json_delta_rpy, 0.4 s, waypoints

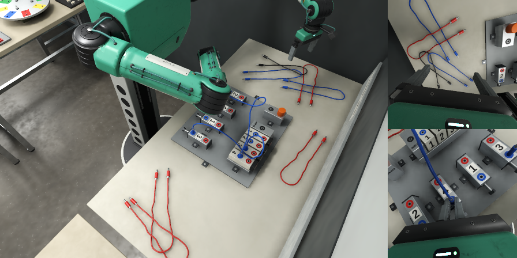R 345 96 58, 50 -28 -82, -50 -87 -1, 11. L 556 431 209, -1 0 -100, -39 -92 1, 110. Base. Camera 725 -598 956, -34 46 -82, 81 59 -1

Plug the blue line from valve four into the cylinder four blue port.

{"right": {"position": {"x": 0.9, "y": -1.3, "z": 1.8}, "rotation": {"roll": 0.1, "pitch": 0.1, "yaw": -0.1}, "grip": 0.24}, "left": {"position": {"x": -0.6, "y": -1.0, "z": 1.2}, "rotation": {"roll": 0.0, "pitch": 0.0, "yaw": 0.1}}, "base": {"forward": -0.1, "left": -0.1, "turn_left": 0.0}}
